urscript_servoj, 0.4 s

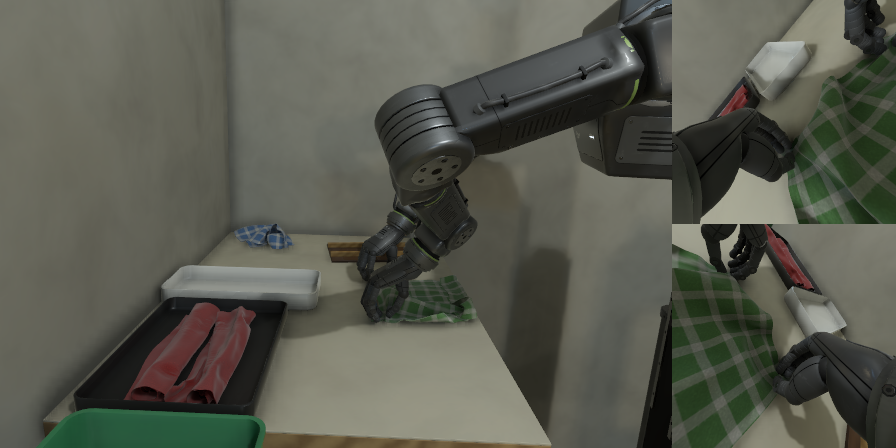R joints 61 46 -101 103 31 -34 42, 470 -117 11, 3 -3 -100, 74 68 0, 6, tips 14 34 101, 17 51 103, 4 55 104, -11 54 102, -23 56 92. L joints 72 21 -123 110 23 -80 121, 422 57 11, 1 3 -100, -99 -14 -1, 7, tips 14 -34 100, 18 -51 103, 3 -55 104, -11 -54 102, -23 -56 92. Torso joints 834. Base. Camera 286 868 373, 27 -93 -24, -96 -28 2
servoj([1.0594, 0.8046, -1.7659, 1.7993, 0.5490, -0.5906, 0.7349]) # right
rq_move(236) # right
set_thumb([0.014, 0.034, 0.101]) # right
set_index([0.017, 0.051, 0.103]) # right
set_middle([0.004, 0.055, 0.104]) # right
set_ring([-0.011, 0.054, 0.102]) # right
set_little([-0.023, 0.056, 0.092]) # right
servoj([1.2630, 0.3724, -2.1400, 1.9132, 0.3934, -1.3968, 2.1185]) # left
rq_move(233) # left
set_thumb([0.014, -0.034, 0.100]) # left
set_index([0.018, -0.051, 0.103]) # left
set_middle([0.003, -0.055, 0.104]) # left
set_ring([-0.011, -0.054, 0.102]) # left
set_little([-0.023, -0.056, 0.092]) # left
set_torso([0.834])
set_base([0.000, 0.000, 0.0000])

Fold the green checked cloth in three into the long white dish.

servoj([1.0512, 0.8139, -1.7665, 1.8022, 0.5404, -0.5860, 0.7350]) # right
rq_move(255) # right
set_thumb([0.014, 0.043, 0.098]) # right
set_index([0.018, 0.044, 0.102]) # right
set_middle([0.004, 0.049, 0.103]) # right
set_ring([-0.011, 0.050, 0.103]) # right
set_little([-0.023, 0.051, 0.092]) # right
servoj([1.2547, 0.3716, -2.1422, 1.9187, 0.3865, -1.4052, 2.1243]) # left
rq_move(255) # left
set_thumb([0.014, -0.043, 0.098]) # left
set_index([0.017, -0.043, 0.102]) # left
set_middle([0.003, -0.049, 0.103]) # left
set_ring([-0.011, -0.050, 0.102]) # left
set_little([-0.023, -0.051, 0.092]) # left
set_base([0.000, 0.000, -0.0001])
